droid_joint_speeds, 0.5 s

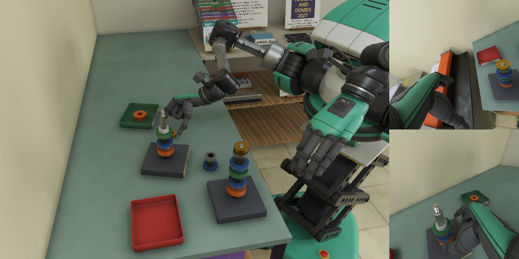R joints 137 51 -115 113 -121 94 -26, 605 -266 141, 61 7 -79, 10 -99 -1, 44, tips 15 6 124, 15 87 126, 6 44 74, -10 40 66, -22 39 60. L joints 106 39 -44 102 66 -115 47, 529 172 281, 0 0 -100, -100 0 0, 96, tips 15 12 123, 21 -106 124, 4 -106 125, -13 -107 122, -28 -104 102. Torso joints 153. Base. Camera 1006 396 691, -48 -65 -59, -80 60 -1

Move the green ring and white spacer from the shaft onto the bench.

[-0.02, -0.13, -0.05, -0.21, 0.02, -0.11, -0.03, 0.54, 0.000, 0.000, 0.000, 0.000, 0.000, 0.000, 0.000, 0.000, 0.000, 0.000, 0.000, 0.000, 0.000, 0.000, 0.000, 0.01, 0.00, 0.00, -0.01, 0.00, -0.01, 0.00, 0.00, 0.000, 0.000, 0.000, 0.000, 0.000, 0.000, 0.000, 0.000, 0.000, 0.000, 0.000, 0.000, 0.000, 0.000, 0.000, -0.003, 0.000, 0.000, 0.000]
